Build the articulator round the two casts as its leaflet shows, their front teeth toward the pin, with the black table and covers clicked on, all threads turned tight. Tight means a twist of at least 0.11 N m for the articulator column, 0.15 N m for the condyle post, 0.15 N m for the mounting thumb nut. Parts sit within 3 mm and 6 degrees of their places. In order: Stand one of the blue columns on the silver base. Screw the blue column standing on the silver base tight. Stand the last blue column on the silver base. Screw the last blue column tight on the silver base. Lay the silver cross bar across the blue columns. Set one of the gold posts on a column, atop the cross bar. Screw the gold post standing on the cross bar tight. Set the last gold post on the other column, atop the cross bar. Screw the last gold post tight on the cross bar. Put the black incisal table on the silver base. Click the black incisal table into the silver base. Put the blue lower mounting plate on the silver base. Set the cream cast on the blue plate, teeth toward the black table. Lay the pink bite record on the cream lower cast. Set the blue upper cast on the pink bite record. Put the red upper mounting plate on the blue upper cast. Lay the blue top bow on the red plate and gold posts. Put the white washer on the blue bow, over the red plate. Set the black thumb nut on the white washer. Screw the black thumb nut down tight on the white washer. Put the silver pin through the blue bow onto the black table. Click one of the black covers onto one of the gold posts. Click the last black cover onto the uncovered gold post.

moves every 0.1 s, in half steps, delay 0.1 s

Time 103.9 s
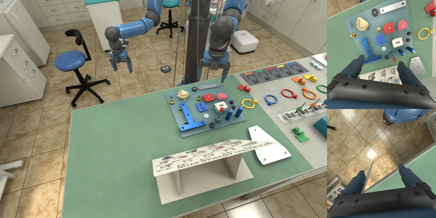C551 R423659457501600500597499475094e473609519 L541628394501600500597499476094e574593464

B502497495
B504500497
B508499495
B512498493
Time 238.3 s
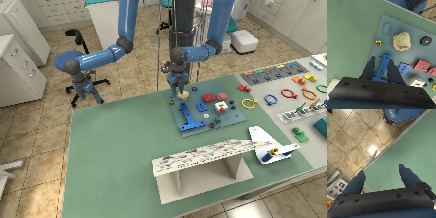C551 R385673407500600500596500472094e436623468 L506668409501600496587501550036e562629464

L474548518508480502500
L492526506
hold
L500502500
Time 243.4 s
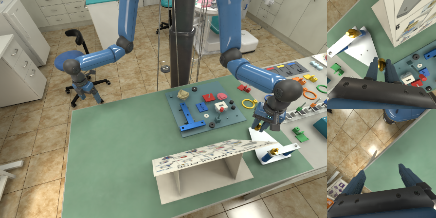C551 R385673407500600500596500472094e436623468 L598656344500600501410499544023e573617420

L614478450499436498500
L612488451499438498500
L607502455499442498500
L585524465499454498500
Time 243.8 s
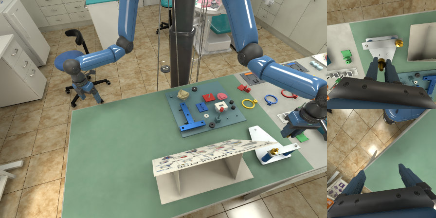C551 R385673407500600500596500472094e436623468 L625653333500600501400500492023e590601404

L561540475497468499500
L531538488497482499500
L509526496
L499512498
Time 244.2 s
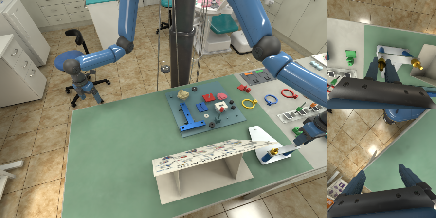C551 R385673407500600500596500472094e436623468 L634661330499600500403499476023e596593399

L497502499
hold
L500500500
hold
L501504497
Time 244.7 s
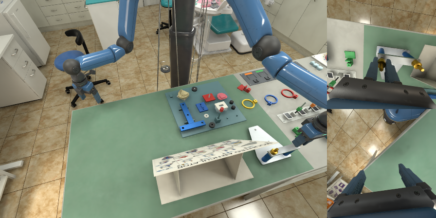C551 R385673407500600500596500472094e436623468 L634662330500600500403500476023e596593399

L501508497
L499506498
L499504498
L502504499
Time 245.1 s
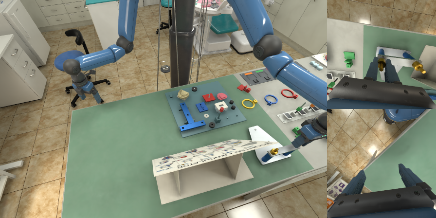C551 R385673407500600500596500472094e436623468 L634663329500600500403500477023e596592399

L500506500
L500508500
L500508500
hold
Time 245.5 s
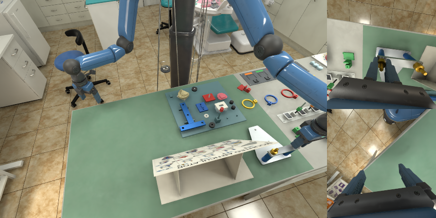C551 R385673407500600500596500472094e436623468 L634665329500600500403500477023e596591398

hold
hold
L500502500500548500500
L500502500500598500500
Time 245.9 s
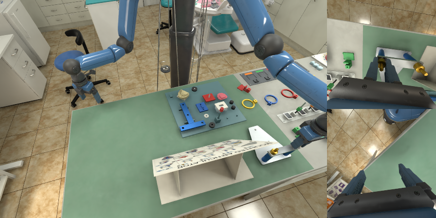C551 R385673407500600500596500472094e436623468 L634665329500600500402500482023e596591398

L500502500500614500500
L500502500500614500500
L500502500500616500500
L501504502500616500500
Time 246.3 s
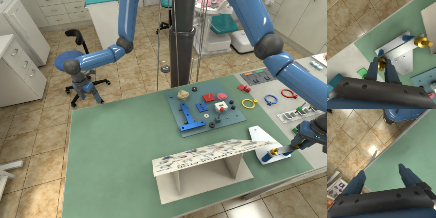C551 R385673407500600500596500472094e436623468 L634665329500600500422500563023e596591398

L503504501500614500500
L503502501500614500500
L503504501500616500500
L502504499500616500500
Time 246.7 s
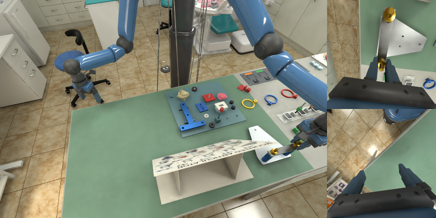C551 R385673407500600500596500472094e436623468 L634665329500600500489500599023e596591398

L502504499500614500500
L502504499498614501500
L502504499500616500500
L502502499500616500500
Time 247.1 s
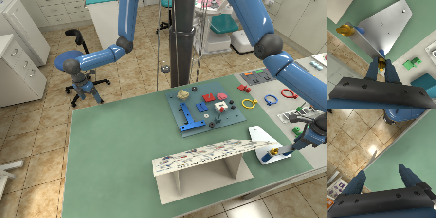C551 R385673407500600500596500472094e436623468 L634665329500600500577500563023e596591398

L502502499500614500500
L502502499500614500500
L502502499500616500500
L502504499500614500500
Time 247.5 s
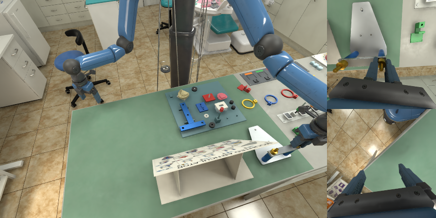C551 R385673407500600500596500472094e436623468 L634665330500600500598500480023e596591398

L502504499500614500500
L502504499500616500500
L502504499500616500500
L502504499500614500500
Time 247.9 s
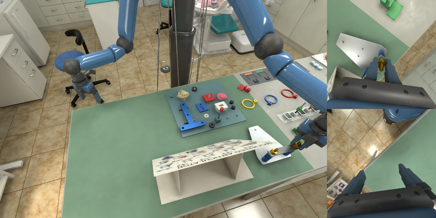C551 R385673407500600500596500472094e436623468 L634665329500600500546500411023e596591398

L502504499500614500500
L502504499500616500500
L502504499500616500500
L500504500500606500510
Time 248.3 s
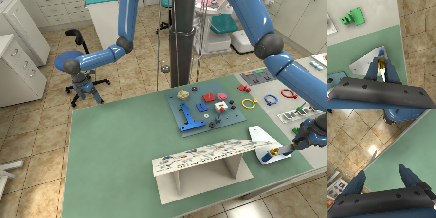C551 R385673407500600500596500472094e436623468 L634665329500600500461500408023e596591398

L500504500500566500507
hold
L500502500500504500500
L502498499500492500500
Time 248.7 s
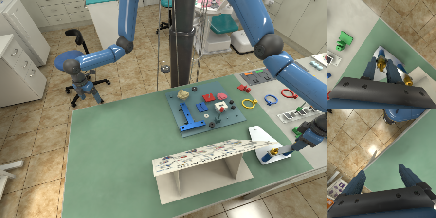C551 R385673407500600500596500472094e436623468 L634666329500600500428500431030e596591398

L500498500500450500500
L500498500500406500500
L500498500500388500500
L501498502500386500500
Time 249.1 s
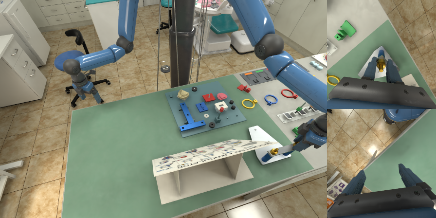C551 R385673407500600500596500472094e436623468 L634666329500600500468500405030e597590398

L501500502500386500500
L500500500500386500500
L498498501500384500500
L498498501500384500500
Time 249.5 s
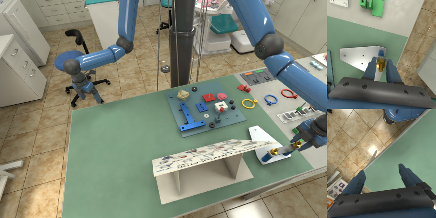C551 R385673407500600500596500472094e436623468 L634666329500600500543500410030e597591398

L498500501500386500500
L500500500500386500500
L501500502500384500500
L500498500500386500500
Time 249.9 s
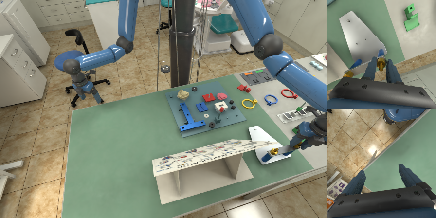C551 R385673407500600500596500472094e436623468 L634666329500600500599500487030e596591398

L498498501500386500500
L498498501500384500500
L500500500500384500500
L500498500500386500500
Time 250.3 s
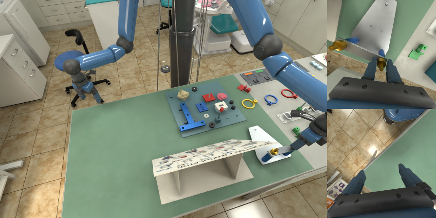C551 R385673407500600500596500472094e436623468 L634665329500600500572500569030e596592398

L500498500500386500500
L500500500500386500500
L500498500500386500500
L500498500500384500500
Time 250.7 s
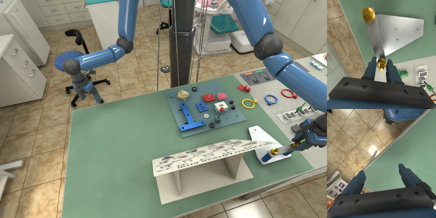C551 R385673407500600500596500472094e436623468 L634665329500600500493500600030e596591398

L500500500498384501500
L500500500500386500500
L501500502500386500500
L500498500499386498500
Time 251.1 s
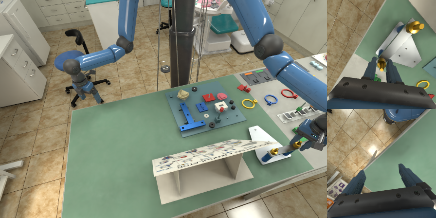C551 R385673407500600500596500472094e436623468 L634665329500600500418500558030e596591398

L500500500500384500500
L500498500500392500490
L500498500500434500500
L500500500
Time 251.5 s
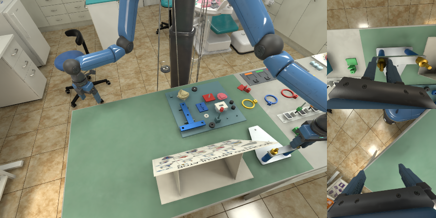C551 R385673407500600500596500472094e436623468 L634665329500600500402500480030e596591398

L500498500500498500500
hold
L501500502
hold
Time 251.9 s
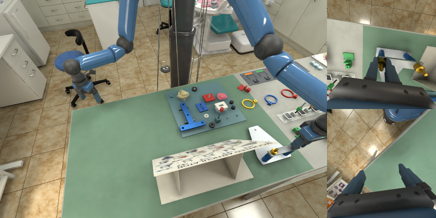C551 R385673407500600500596500472094e436623468 L634665329500600500403500477023e596591398

L501500502500500500496
hold
hold
L501500502500548500500
L501500502500598500500
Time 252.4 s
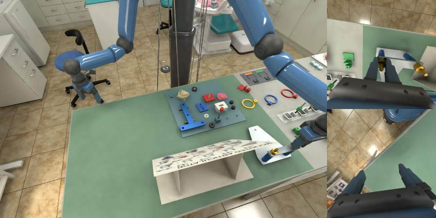C551 R385673407500600500596500472094e436623468 L634665329500600500400500492023e596591398

L501500502500614500500
L501500502500616500500
L501500502500616500500
L501500502500616500500
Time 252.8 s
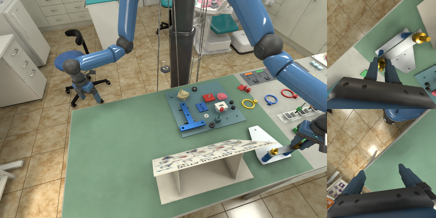C551 R385673407500600500596500472094e436623468 L634665329500600500430500571023e596591398

L503500501500616500500
L503500501500616500500
L503500501500616500500
L504500499500616500500
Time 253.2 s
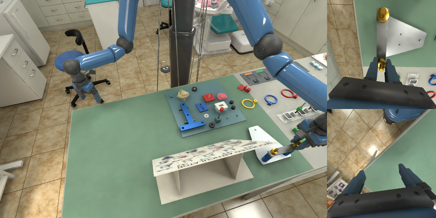C551 R385673407500600500596500472094e436623468 L633665329500600500511500599023e596592398

L504500499500616500500
L504500499499616498500
L504500499499616498500
L503500498500616500500
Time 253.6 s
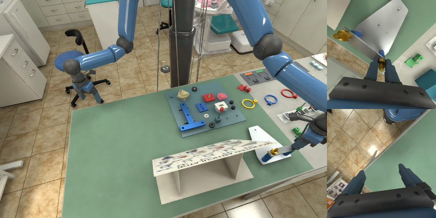C551 R385673407500600500596500472094e436623468 L634665330500600500584500554023e596592399

L503500498500616500500
L503500498497616499500
L503500498497616499500
L502500496500614500500
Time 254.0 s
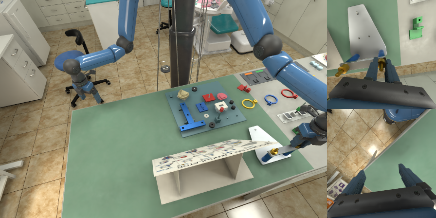C551 R385673407500600500596500472094e436623468 L634665330500600500595500469023e596592399

L502500496500614500500
L501500497499616498500
L501500497499616498500
L501500497500616500500
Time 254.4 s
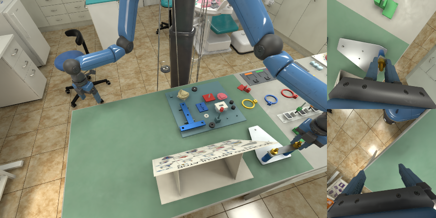C551 R385673407500600500596500472094e436623468 L634665329500600500536500407023e596592398

L499500498500614500500
L499500498500614500500
L499500498500614500500
L500500500500608500510
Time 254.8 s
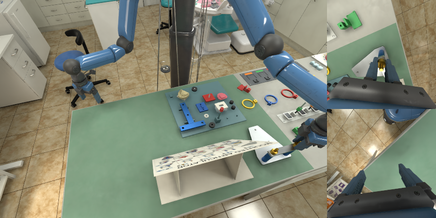C551 R385673407500600500596500472094e436623468 L634665329500600500451500413023e596591398

L500500500500566500507
L500500500500522500500
hold
hold
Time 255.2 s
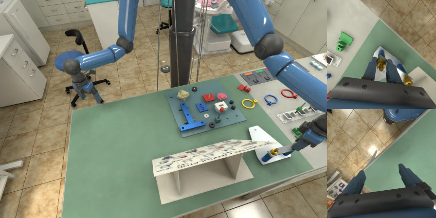C551 R385673407500600500596500472094e436623468 L634665329500600500427500431030e596591398

hold
L500500500500492500500
L501500502500450500500
L501498502500406500500
L498498501500390500500
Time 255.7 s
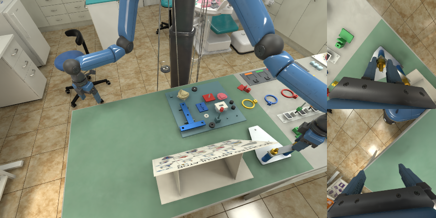C551 R385673407500600500596500472094e436623468 L634665329500600500448500414030e596591398

L498500501500386500500
L501500502500384500500
L501500502500384500500
L500500500500386500500
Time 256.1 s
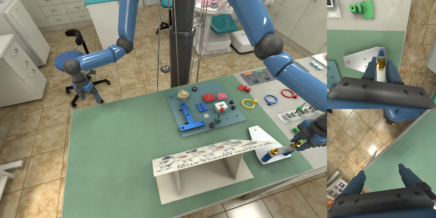C551 R385673407500600500596500472094e436623468 L634665329500600500533500406030e596591398

L498500501500386500500
L498498501500386500500
L498498501500384500500
L500498500500384500500
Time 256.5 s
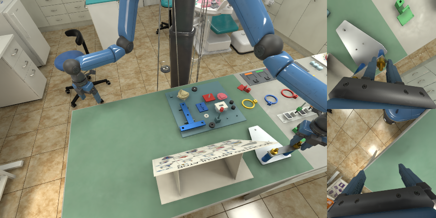C551 R385673407500600500596500472094e436623468 L634665329500600500594500466030e596591398

L500500500500386500500
L500500500500386500500
L500500500500384500500
L500498500500386500500
